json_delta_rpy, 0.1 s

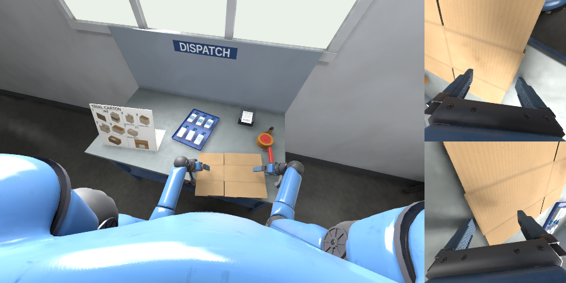R 452 -266 41, 19 50 -84, -6 86 50, 94. L 426 116 35, 25 -35 -90, -6 92 -38, 93. Base. Camera 100 8 901, 53 6 -85, 11 -99 0

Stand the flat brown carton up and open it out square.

{"right": {"position": {"x": -0.5, "y": 4.4, "z": 0.6}}, "left": {"position": {"x": -0.2, "y": -1.7, "z": -0.8}, "grip": 1.00}}
